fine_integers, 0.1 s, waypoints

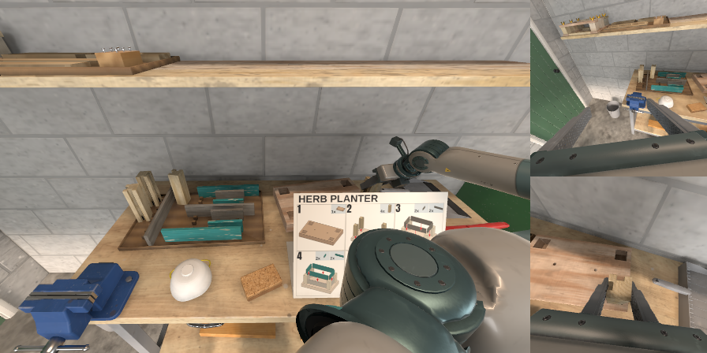R 209 -792 1022, 46 -35 -81, -61 -79 0, 44. L 330 328 1397, 76 -34 -55, -42 -91 -2, 128. Base. Head -49 35. Camera 108 -67 1491, 54 -61 -57, -75 -66 0
20852,-79228,102184,26676,-9091,8573,4371,33027,32775,139734,25482,-5778,13784,12800,0,0,0,-8493,6108

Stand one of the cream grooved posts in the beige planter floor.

20837,-79232,101781,26768,-9071,8518,3360,33038,32792,139728,25473,-5733,13720,12800,0,-25,10,-8473,6107
